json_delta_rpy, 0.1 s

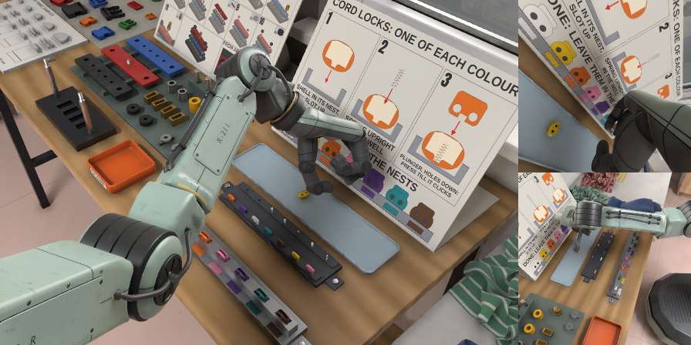R 771 -63 66, -29 -44 -85, 84 -55 0, 12, tips 22 34 128, 23 78 131, 8 53 90, -14 49 80. Base. Camera 162 -255 713, 62 36 -70, 49 -87 -1

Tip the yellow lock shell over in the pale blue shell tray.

{"arm": {"position": {"x": 1.2, "y": 7.4, "z": -4.7}, "rotation": {"roll": 5.0, "pitch": -3.2, "yaw": 0.6}}}
